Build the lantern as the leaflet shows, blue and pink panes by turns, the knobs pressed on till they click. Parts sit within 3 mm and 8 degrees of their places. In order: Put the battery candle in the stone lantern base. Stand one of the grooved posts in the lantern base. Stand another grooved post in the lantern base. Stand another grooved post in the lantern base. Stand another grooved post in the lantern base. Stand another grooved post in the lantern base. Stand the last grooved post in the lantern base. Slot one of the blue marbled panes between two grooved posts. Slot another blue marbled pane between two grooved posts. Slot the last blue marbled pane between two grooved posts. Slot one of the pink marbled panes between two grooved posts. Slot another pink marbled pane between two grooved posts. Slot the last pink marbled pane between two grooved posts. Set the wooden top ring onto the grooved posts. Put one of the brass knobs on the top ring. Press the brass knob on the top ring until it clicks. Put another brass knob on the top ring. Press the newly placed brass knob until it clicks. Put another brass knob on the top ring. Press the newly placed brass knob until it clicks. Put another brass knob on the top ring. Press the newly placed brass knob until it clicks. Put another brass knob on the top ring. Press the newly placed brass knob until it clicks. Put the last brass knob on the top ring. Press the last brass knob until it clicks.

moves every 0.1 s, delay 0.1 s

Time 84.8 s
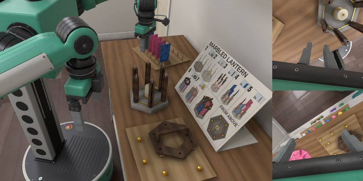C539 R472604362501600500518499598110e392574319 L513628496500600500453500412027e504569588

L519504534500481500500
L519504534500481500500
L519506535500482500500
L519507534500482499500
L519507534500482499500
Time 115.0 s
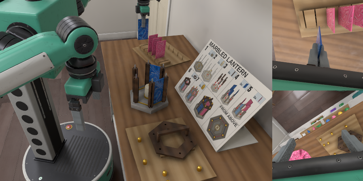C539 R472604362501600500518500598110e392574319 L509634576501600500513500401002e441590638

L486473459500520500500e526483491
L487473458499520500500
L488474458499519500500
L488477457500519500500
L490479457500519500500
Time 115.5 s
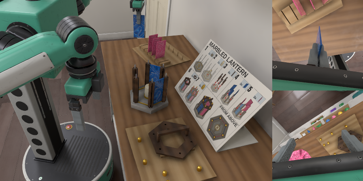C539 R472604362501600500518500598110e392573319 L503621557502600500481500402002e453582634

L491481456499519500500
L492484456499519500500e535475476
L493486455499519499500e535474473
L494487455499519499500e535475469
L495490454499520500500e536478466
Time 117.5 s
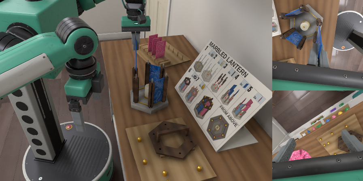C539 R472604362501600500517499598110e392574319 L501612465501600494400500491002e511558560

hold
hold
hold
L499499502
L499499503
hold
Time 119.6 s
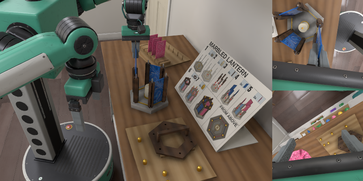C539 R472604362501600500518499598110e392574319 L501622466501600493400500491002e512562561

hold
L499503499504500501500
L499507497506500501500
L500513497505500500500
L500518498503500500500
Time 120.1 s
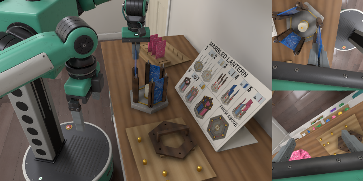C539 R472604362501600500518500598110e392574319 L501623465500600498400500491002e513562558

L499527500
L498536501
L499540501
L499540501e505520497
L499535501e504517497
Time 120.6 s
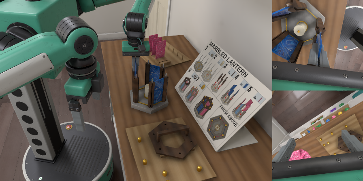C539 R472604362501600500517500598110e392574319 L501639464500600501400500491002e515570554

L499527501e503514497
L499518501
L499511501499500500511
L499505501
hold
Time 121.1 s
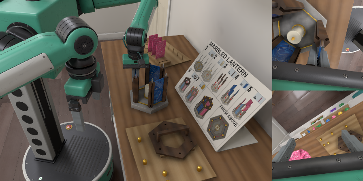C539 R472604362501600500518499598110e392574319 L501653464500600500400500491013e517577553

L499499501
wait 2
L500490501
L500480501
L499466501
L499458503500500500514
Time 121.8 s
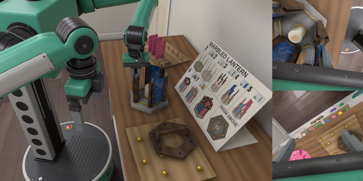C539 R472604362501600500518500598110e392574319 L501648464500600500400500491013e516574554

L503459512500505500500
L508467523500511500500
L514480537500515500500
L518490546500516500500e488501546
L519495551500517500500e484503550
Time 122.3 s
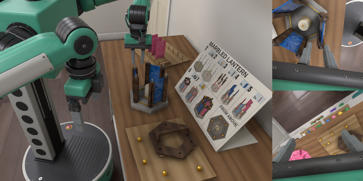C539 R472604362501600500517499598110e392573319 L506631475500600499400500508027e511568570

L519496552501517500500
L519498552501517500500
L520500551500518500500
L520502551500518500500
L519504551501518500500e476510539
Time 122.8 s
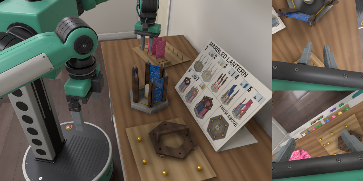C539 R472604362501600501518499598110e392574319 L515630499500600499407500536027e503572591

L519505551501517499500e474509537
L519506551500517499500e473510534
L519508551500518500500e473512532
L520510551500518500500e474512528
L519512550501518500500e475510525
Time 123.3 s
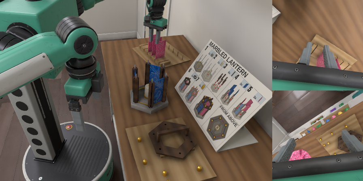C539 R472604362501600500518499598110e392574319 L526634529500600499425500566027e485579614

L518513549501517500500
L517513546500516499500
L516513542500515499500
L512509532501512500500
L508506521501508500500
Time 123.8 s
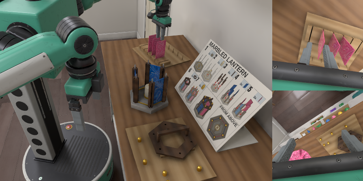C539 R472604362501600500518500598110e392574319 L535641551500600499446501584027e475584622

L504502510
L500500503
hold
hold
hold
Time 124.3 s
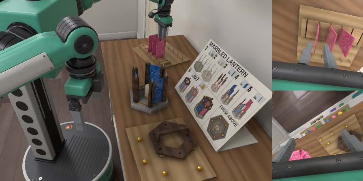C539 R472604362501600500517500598110e392574319 L537642557500600500452500587027e473585624

hold
hold
L499499499
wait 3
L499506500
L499513500
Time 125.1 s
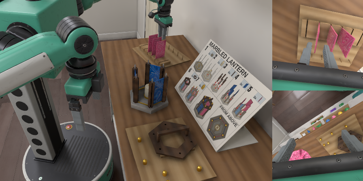C539 R472604362501600500518500598110e392574319 L537643556500600500452500587027e474585624

L499522500
L499528500
L499528501
L499523501e503504498
L499516500e503502498
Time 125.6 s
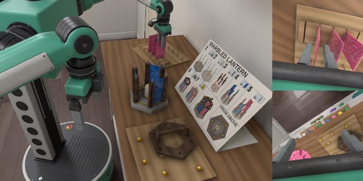C539 R472604362501600500518500598110e392573319 L537657556500600500451500587027e475588623

L499509500e502502499
L499504500e501500499
hold
L499499500
L499499500500500500473
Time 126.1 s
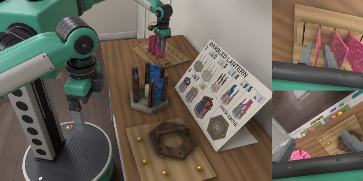C539 R472604362501600500518500598110e392574319 L537659556500600500452500587027e475588623

hold
hold
hold
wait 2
L499490500
L499480500
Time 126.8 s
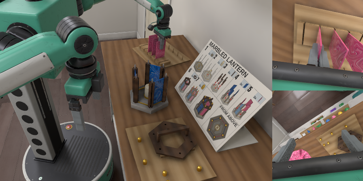C539 R472604362501600500517500598110e392574319 L537659556500600500452500587002e475588623

L498467497499500500500
L497459493
L493456482499499500500
L489458472500498501500
L487460466
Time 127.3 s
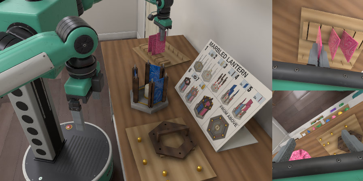C539 R472604362501600500518500598110e392574319 L535640551500600499451501587002e477583622

L486460465500499501500e518481484
L486461465499498501500
L485463464499498501500
L484467461499498501500
L484470458
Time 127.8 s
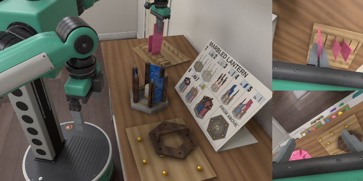C539 R472604362501600500518500598110e392574319 L528620532498600499448500585002e486574612

L483475456499499501500e522480471
L481479454499498501500e522480468
L480484452499498501500e522483467
L480490451499498501500e523486463
L481495451499498501500e522488461
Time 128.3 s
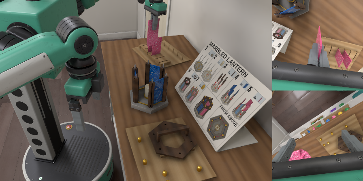C539 R472604362501600500518500598110e392574319 L519609507497600498445500584002e498564595

L481500451e521490460
L481504454499499501500e519493460
L483506459499499501500e516496464
L487506470499499501500e512500472
L491505480e507499483
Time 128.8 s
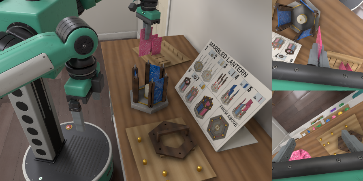C539 R472604362501600500517500598110e392574319 L511610485495600498443499582002e506561578

L495502491499499500500e503499492
hold
hold
hold
hold
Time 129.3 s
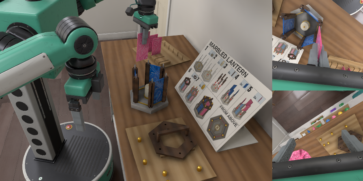C539 R472604362501600500517500598110e392574319 L509612479495600496443500582002e508560573

hold
L499500502
hold
hold
L500499502
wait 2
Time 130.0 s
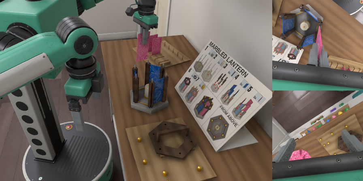C539 R472604362501600500518499598110e392574319 L509612479495600497443500582002e508560574

L498506501
L498512501
L498515501
L499514501
L499511501
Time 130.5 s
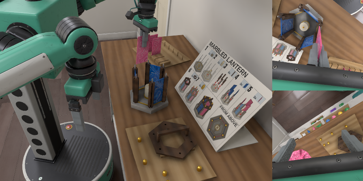C539 R472604362501600500518499598110e392574319 L509616479495600497442500582002e508562574

L500507502
L501504503
L501503503
L500504502
L500504501
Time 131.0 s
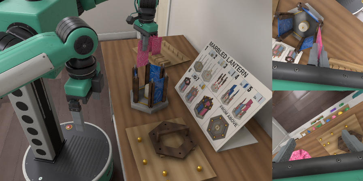C539 R472604362501600500518499598110e392574319 L510621479495600496443500582002e509565574

L500503501
hold
hold
hold
L497503500501500497500
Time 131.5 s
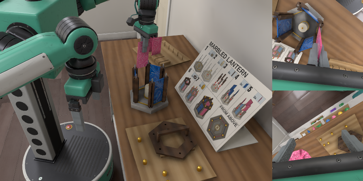C539 R472604362501600500518499598110e392574319 L510622479494600496442500582002e509566574

L495507499503500495500
L495512499503501495500
L496517499
L498527500
L499536501e505516496
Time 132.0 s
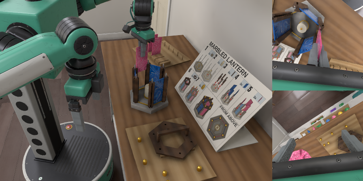C539 R472604362501600500518499598110e392574319 L508630478500600500443500582002e511568571

L499541502
L498540501
L498534501
L499527501
L499519501
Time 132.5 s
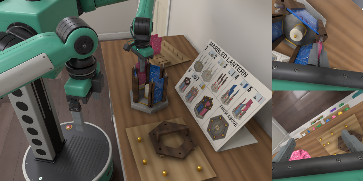C539 R472604362501600500518499598110e392574319 L508649478500600500443500582002e513576570

L499512501500500500511
L499505501
hold
hold
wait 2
L500490501
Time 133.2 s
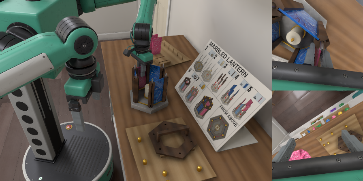C539 R472604362501600500518499598110e392574319 L508653479500600500443500582013e514579569

L500480501
L499467501e496479502
L498460506500500500514e494477506
L497466522
L496480540500501500500
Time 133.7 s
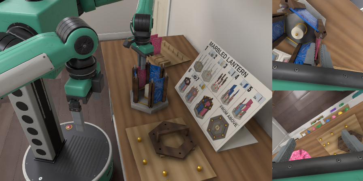C539 R472604362501600500518499598110e392574319 L508641479500600500443500582014e512572571

L497492552500502500500
L500497555500502500500
L504501555500502500500e471506549
L507502554501502500500
L510502553
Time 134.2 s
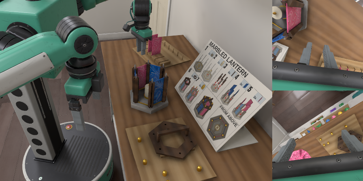C539 R472604362501600500517500598110e392574319 L508636504500600499445501584027e500573596

L513503553500501500500
L516504552500502500500
L518504551e467509531
L521505551501502500500e470508525
L522505550e471509523
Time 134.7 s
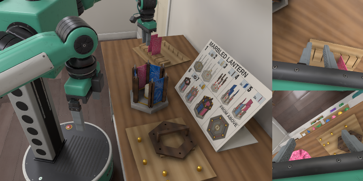C539 R472604362501600500518500598110e392574319 L516638534500600499448501586027e478579620

L522506549500502500500e474508518
L523505547
L522504545501501500500
L520504541501501500500
L515504532
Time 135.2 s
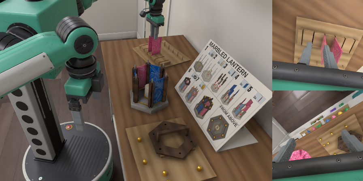C539 R472604362501600500518500598110e392574319 L527641557499600499451500587027e467583628

L509502521500501499500
L504500510
hold
hold
hold
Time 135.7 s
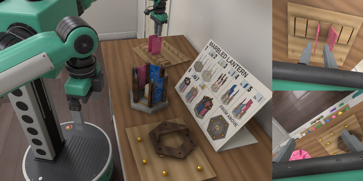C539 R472604362501600500518500598110e392574319 L532642567500600499452501588027e463585630

hold
hold
hold
L498499499
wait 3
L500506500
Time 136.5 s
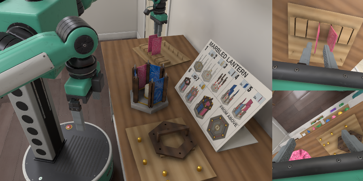C539 R472604362501600500518500598110e392574319 L532642566500600499452501588027e464585630

L499513500
L499522500
L499527500
L499528500
L499523501
